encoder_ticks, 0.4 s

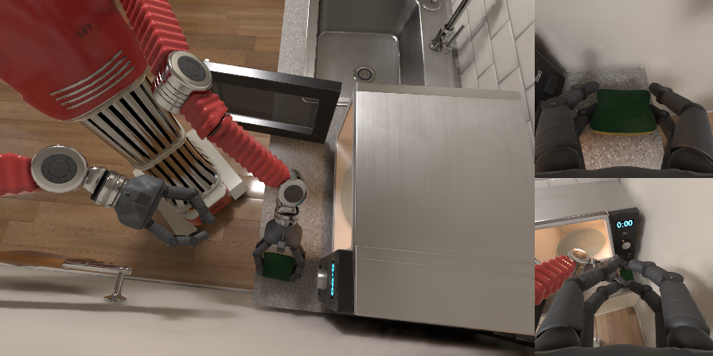R joints 126 24 -125 107 -130 32 -5, 627 6 324, 72 44 -53, 52 -86 0, 14, tips 18 -15 146, 18 15 146, -18 15 147, -18 -15 146. L joints 88 -19 132 44 -60 -55 -14, 765 68 51, 49 -60 -63, -77 -64 0, 69, tips 18 43 147, 18 -43 146, -18 -43 147, -18 42 147. Torso joints 538. Camera 792 59 867, -28 17 -94, 63 77 -4
3482,2323,627,3260,565,2408,1994,14,18,-15,146,18,15,146,-18,15,147,-18,-15,146,3046,1830,3549,2552,1362,1425,1892,69,18,43,147,18,-43,146,-18,-43,147,-18,42,147,538

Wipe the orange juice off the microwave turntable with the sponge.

3480,2323,627,3259,562,2409,1995,14,18,-15,147,18,15,147,-18,16,146,-18,-15,147,3032,1829,3543,2547,1393,1434,1879,70,18,43,147,18,-43,146,-18,-35,146,-18,35,146,539
